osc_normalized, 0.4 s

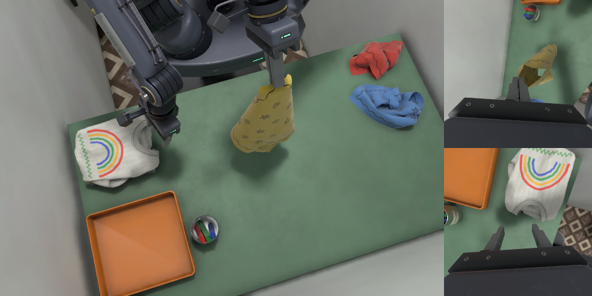R 359 -288 162, 9 -25 -97, -94 -34 0, 60. L 416 -21 428, 56 7 -83, -82 -11 -56, 2. Base. Camera 653 -196 984, -24 7 -97, 29 96 0

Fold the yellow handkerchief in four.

[0.000, 0.000, 0.000, 0.000, 0.000, 0.000, -0.09, -0.135, -0.051, -0.056, -0.062, 0.119, 0.355, 0.95, 0.000, 0.000, 0.000]
